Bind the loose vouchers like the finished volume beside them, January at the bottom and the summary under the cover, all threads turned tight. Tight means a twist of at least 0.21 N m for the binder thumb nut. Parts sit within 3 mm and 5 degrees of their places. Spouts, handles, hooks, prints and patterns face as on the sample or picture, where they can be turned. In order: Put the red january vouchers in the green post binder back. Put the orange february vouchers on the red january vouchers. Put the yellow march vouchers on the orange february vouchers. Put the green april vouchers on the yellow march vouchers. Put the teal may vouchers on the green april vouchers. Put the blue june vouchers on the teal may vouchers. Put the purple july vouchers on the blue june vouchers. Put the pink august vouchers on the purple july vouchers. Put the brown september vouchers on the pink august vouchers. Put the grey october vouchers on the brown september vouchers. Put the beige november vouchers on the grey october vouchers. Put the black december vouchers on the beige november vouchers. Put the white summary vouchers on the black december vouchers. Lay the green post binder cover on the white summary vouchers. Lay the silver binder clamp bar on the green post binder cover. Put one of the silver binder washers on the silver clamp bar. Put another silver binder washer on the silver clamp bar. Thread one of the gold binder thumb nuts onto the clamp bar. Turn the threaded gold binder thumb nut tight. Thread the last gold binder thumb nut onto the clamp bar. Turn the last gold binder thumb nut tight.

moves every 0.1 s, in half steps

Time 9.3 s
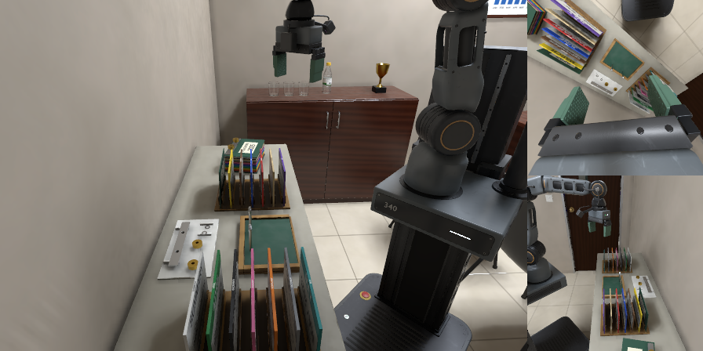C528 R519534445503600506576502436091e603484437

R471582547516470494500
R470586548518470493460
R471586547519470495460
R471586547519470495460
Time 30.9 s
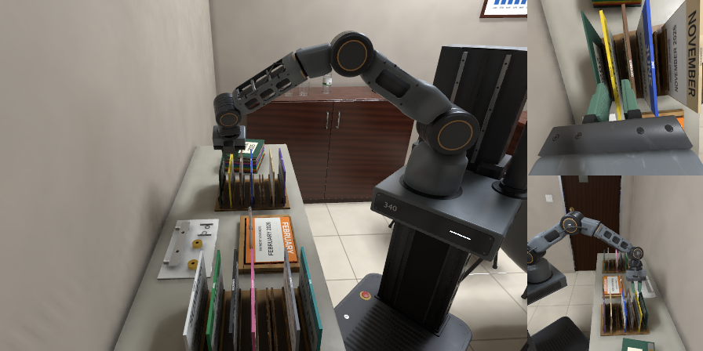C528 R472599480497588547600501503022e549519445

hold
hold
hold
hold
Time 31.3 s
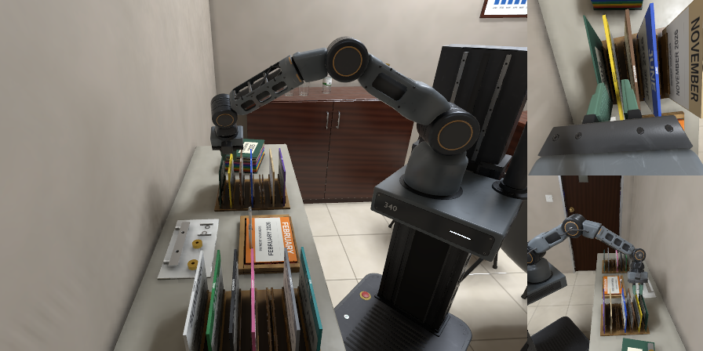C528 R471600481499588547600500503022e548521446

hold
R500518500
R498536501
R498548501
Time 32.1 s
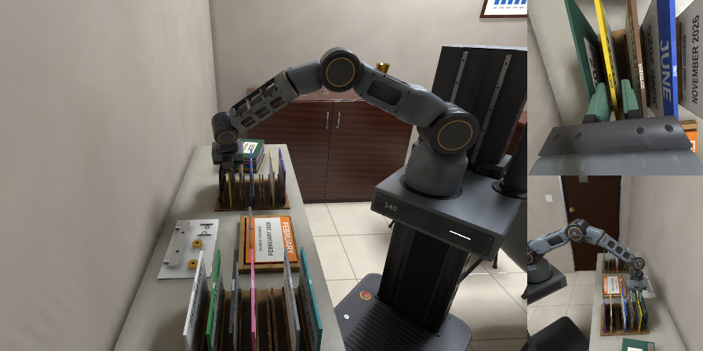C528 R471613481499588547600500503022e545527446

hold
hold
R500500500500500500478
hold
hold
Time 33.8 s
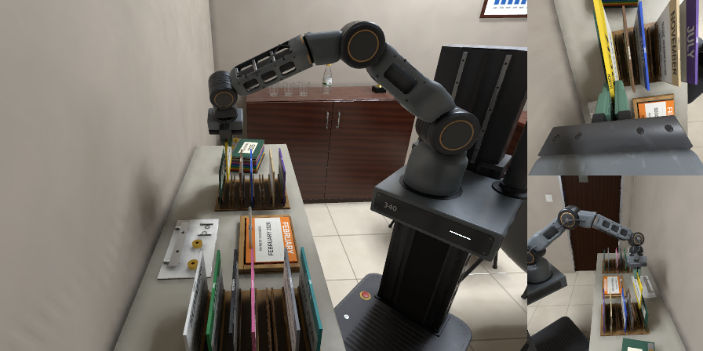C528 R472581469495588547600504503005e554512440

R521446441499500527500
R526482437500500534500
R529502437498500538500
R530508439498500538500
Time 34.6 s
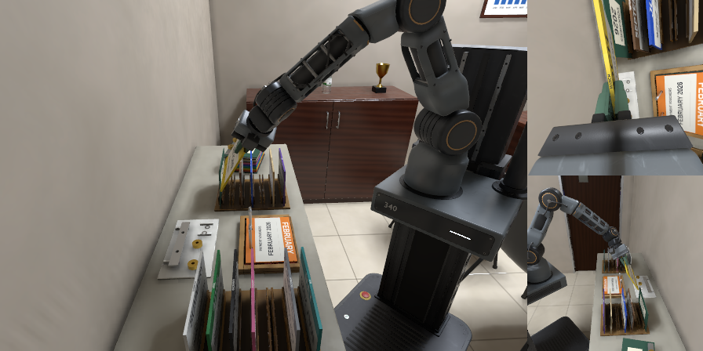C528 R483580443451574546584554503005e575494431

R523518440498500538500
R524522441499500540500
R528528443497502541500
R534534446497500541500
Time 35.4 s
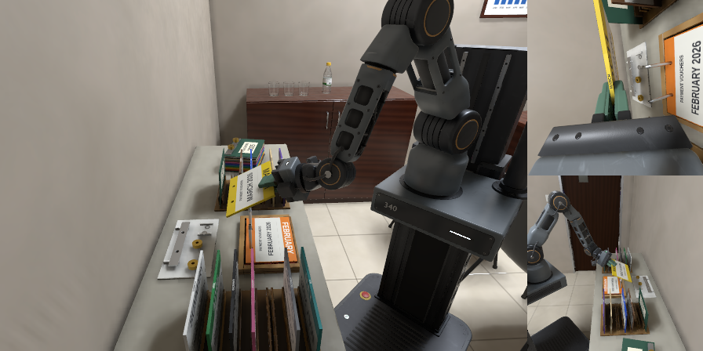C528 R499596422418536545541591502005e572499416

R557564466498500538500
R553562467499500537500
R541548474499500530500
R527532483498500520500
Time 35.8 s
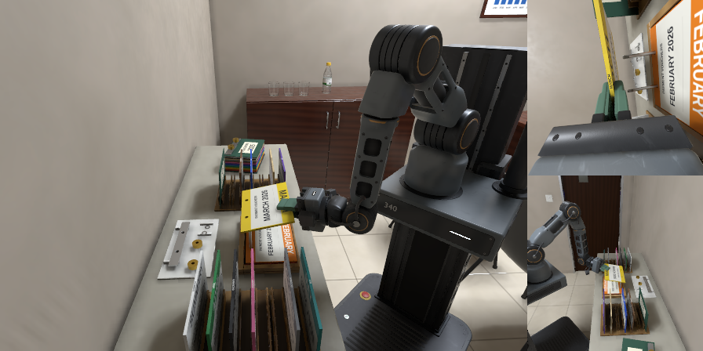C528 R509607416412517544519598501005e564514401

R513516494
R504506499500500503500
R500500500
hold
hold
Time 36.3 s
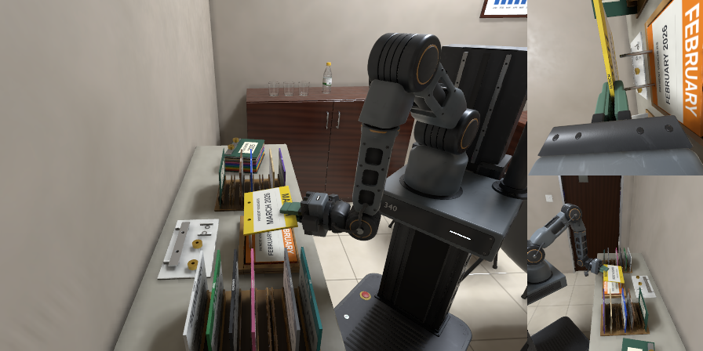C528 R510609415411515544517599501005e563517398

hold
R500506500501502502500
R500512500
R500518500
R501520502
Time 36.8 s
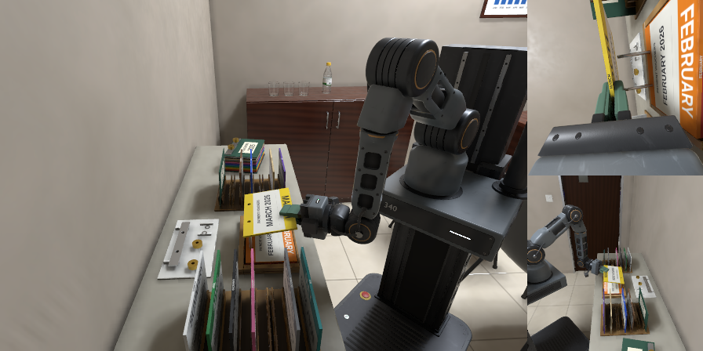C528 R510611415412514545516599501005e562519397

R500532500
R500548500500500497500
R500562500
R500568500500500497500
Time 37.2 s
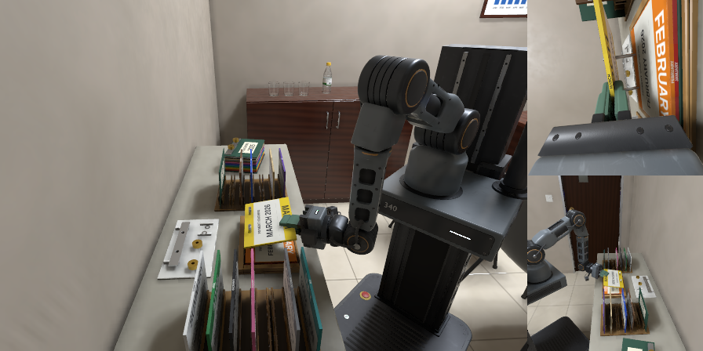C528 R510620415412515545517598501005e558528394

R500556500500500497500
R500538500
R500518500
hold
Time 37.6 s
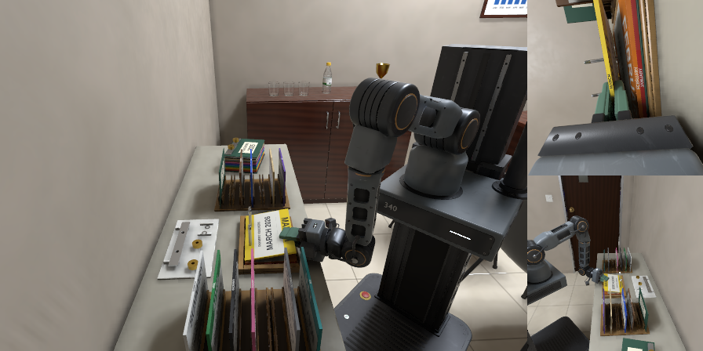C528 R510629415412516545519598501005e555536392

hold
hold
R500500500500500500510
R500500500500500500509
hold
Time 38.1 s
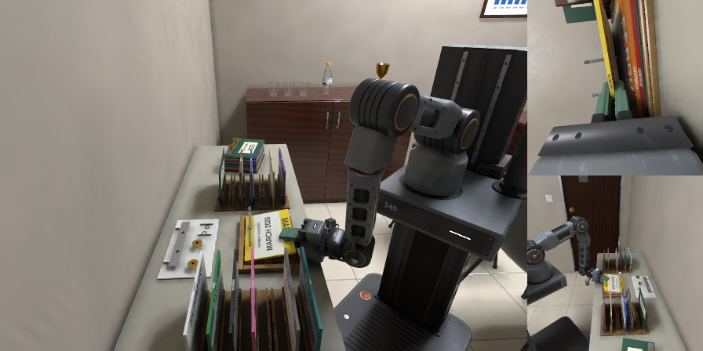C528 R510629415412516545519598501010e555536392

hold
hold
hold
R510500497
R530500489
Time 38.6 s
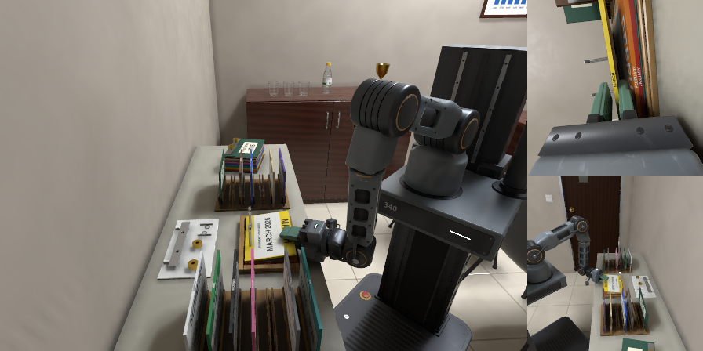C528 R512629415412516545519598501014e555536392

R547498482
R556496480
R546480483494506499508
R525456490486516499500
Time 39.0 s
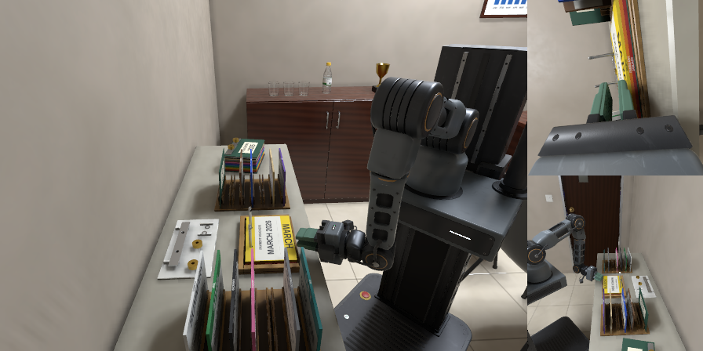C528 R521626411413518547519598498014e562534385

R506448495479524499500
R496460495474528500500
R492474494473530499500
R492480494473532499500
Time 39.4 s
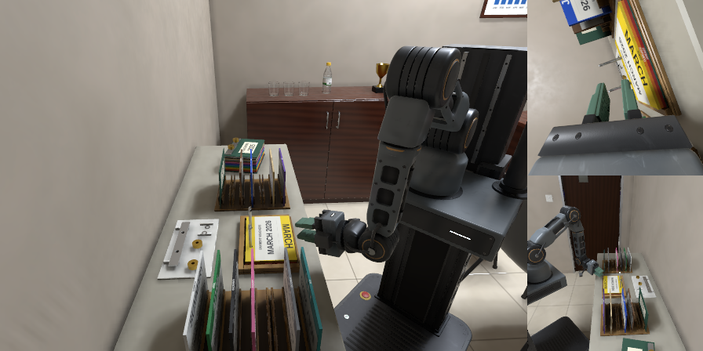C528 R521619410425528560517596477022e568522388

R492480494473532499500
R494482492473530499500
R495482491473530499500
R495482491473530499500
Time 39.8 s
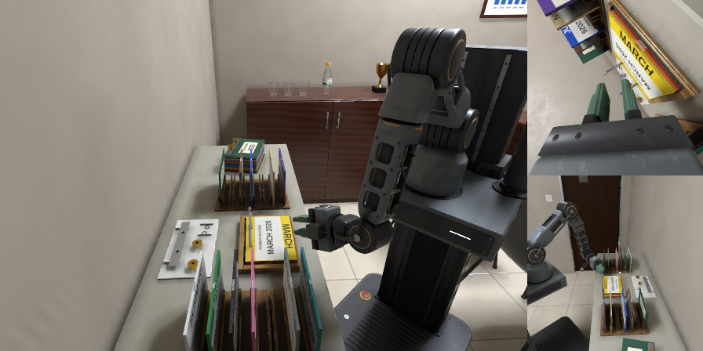C528 R520615408439541568509589455022e570515392

R494482492473530499500
R495482494473530499500
R495482491473530499500
R495482491473530499500
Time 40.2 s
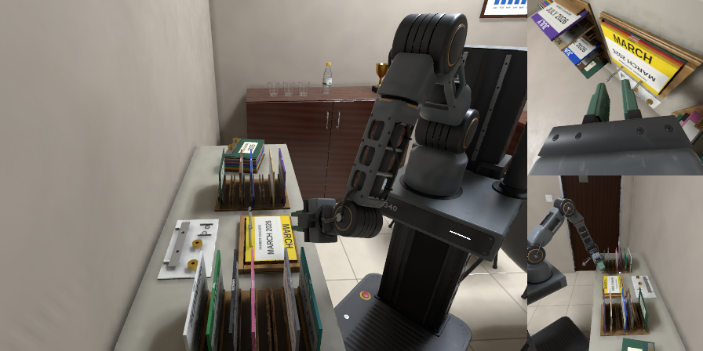C528 R519611406455555570498578438022e572509397

R495482491473530499500
R494482489473530499500
R493482488473530499500
R491484486475532498500
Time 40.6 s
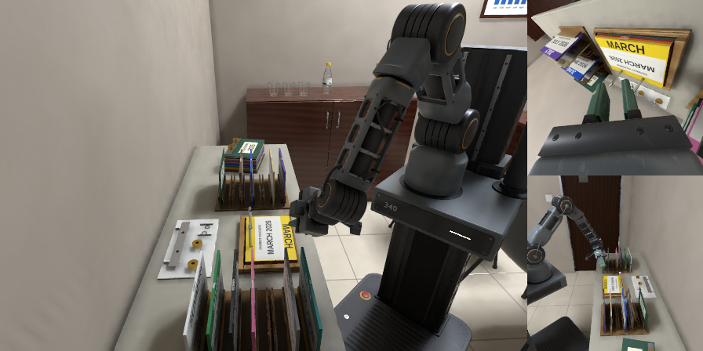C528 R517607404471569567483565426022e572506402

R489484483475532498500
R486484480473530499500
R482486476473530499500
R480488475473530499500
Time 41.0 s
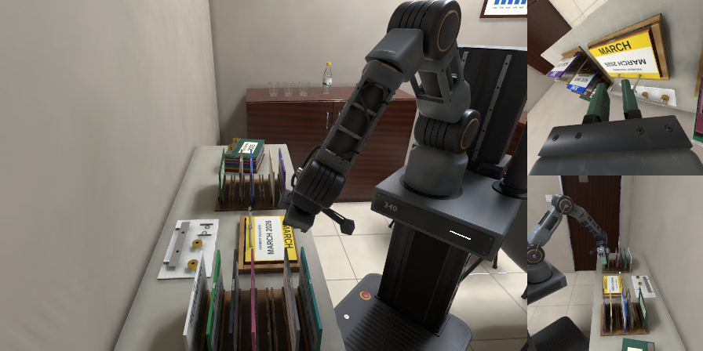C528 R514604399486581557466550420022e572504405

R477490472475530498500
R476490471475532498500
R473492468475532498500
R470494467473530499500
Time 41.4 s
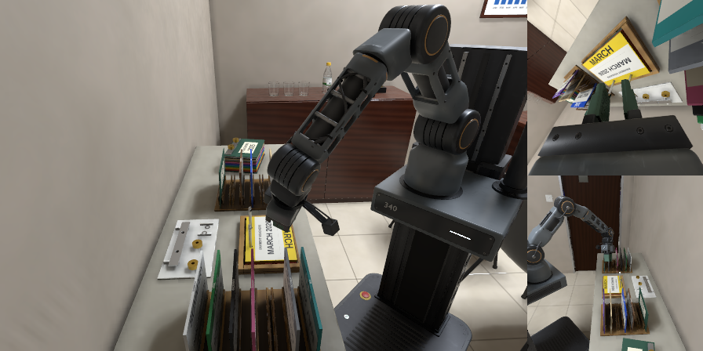C528 R509602393499590543449536422022e568506407

R469494466474530500500
R469494466476532499500
R468494464475532498500
R468494464473530499500
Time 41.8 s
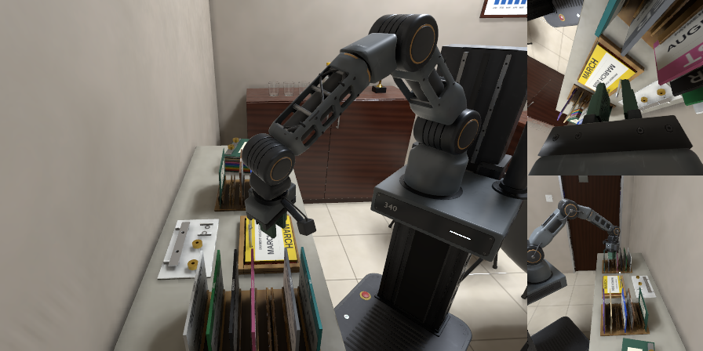C528 R502601385507597525432523431022e564509408

R468494464473530499500
R469494463473530499500
R467492463475532498500
R468492464475532498500
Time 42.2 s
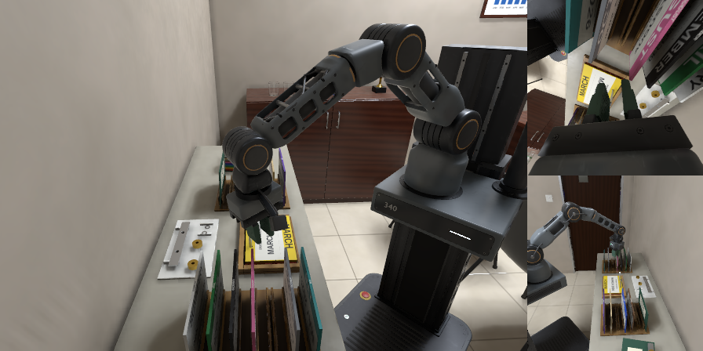C528 R495599378512599504418512445022e559513409

R467492463473530499500
R467494463473530499500
R467492463473532499500
R464492462475532498500
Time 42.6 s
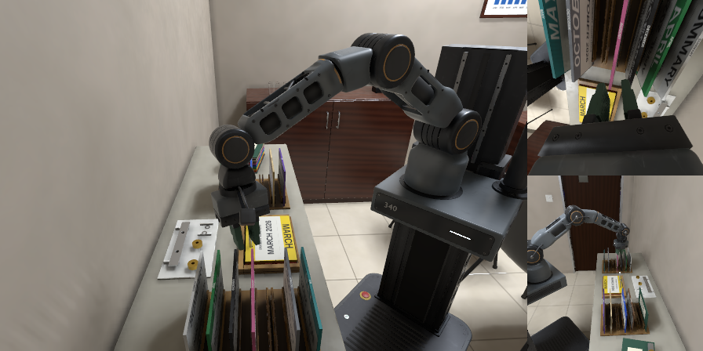C528 R488598370511598483407504463022e556517410

R461490462475530498500
R463494461473530499500
R461500459473532499500
R458508459476530499500
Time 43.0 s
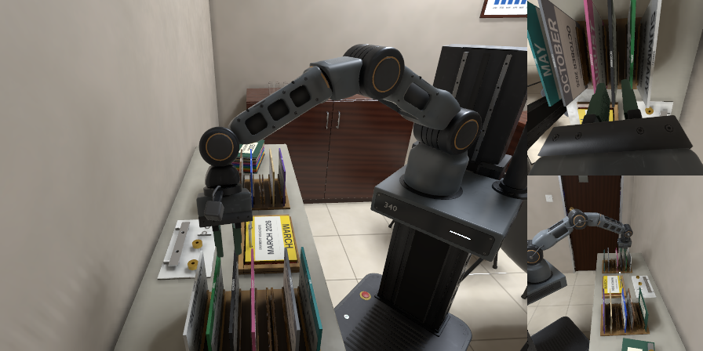C528 R480597361507593463401501485022e552523410

R462516464479526499500
R471516472484518500500
R483510483490512500500
hold
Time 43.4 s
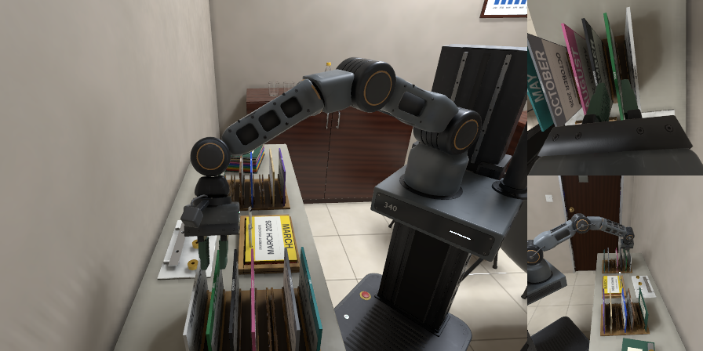C528 R475600356502588453400500497022e549529409

R499502498
hold
hold
R500518500
R500534500
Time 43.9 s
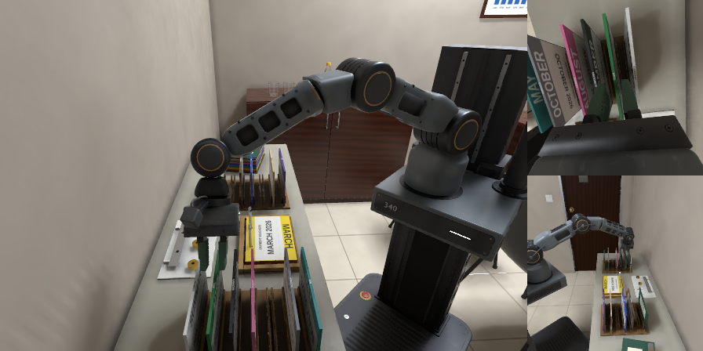C528 R475601356501588453400500497022e549529409

R500548500
R500548500
R501544502
R500532500
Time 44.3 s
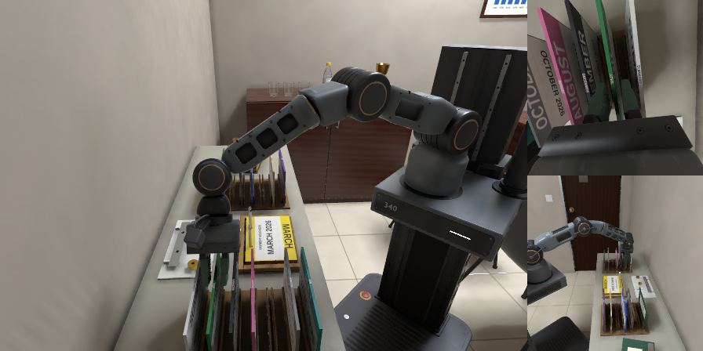C528 R475611356502588453400500497022e547534408

R500518500
hold
hold
R500500500500500500478
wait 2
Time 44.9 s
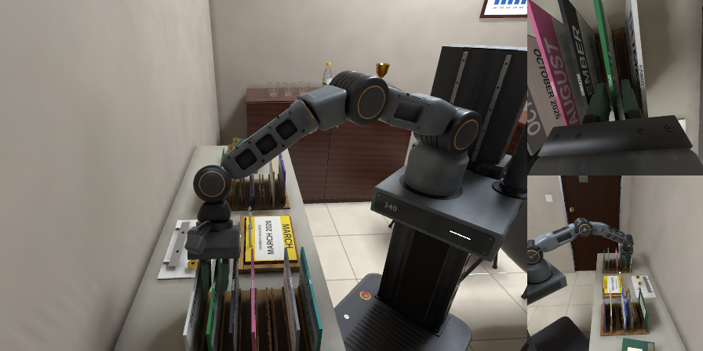C528 R475613356502588453400500497022e546535408

hold
hold
hold
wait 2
R500496500
